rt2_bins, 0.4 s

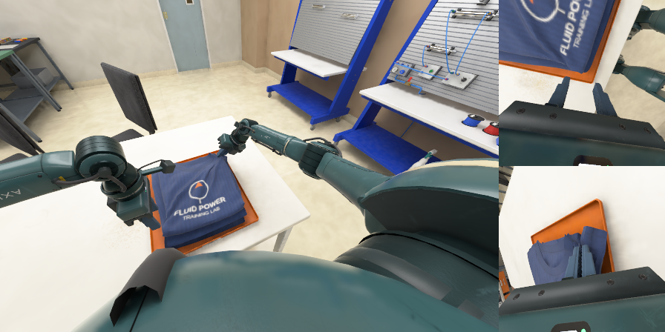R 670 -156 66, 37 53 -76, 1 -83 -56, 4. L 392 102 179, 1 0 -100, -100 -1 -1, 44. Base. Camera 102 -34 581, 62 -30 -72, -43 -90 0

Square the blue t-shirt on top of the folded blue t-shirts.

0 128 132 126 128 128 128 255 128 128 128 128 128 128 152 128 128 128
